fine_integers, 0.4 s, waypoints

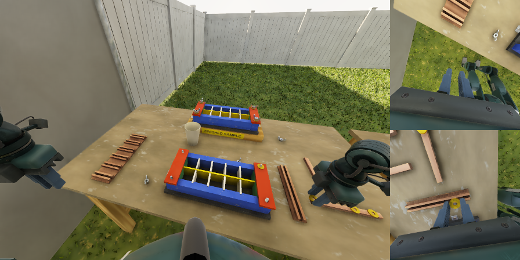R 316 -396 94, 1 0 -100, -97 24 -1, 25. L 297 369 214, 0 0 -100, -1 -100 0, 17. Base. Head 0 38. Camera 116 0 532, 79 0 -62, 0 -100 0
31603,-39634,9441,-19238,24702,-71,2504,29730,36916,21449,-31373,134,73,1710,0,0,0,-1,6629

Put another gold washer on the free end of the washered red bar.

30951,-28548,12297,-19232,24693,8,4,29737,36916,21446,-31377,133,72,1710,0,-8,0,3,6628
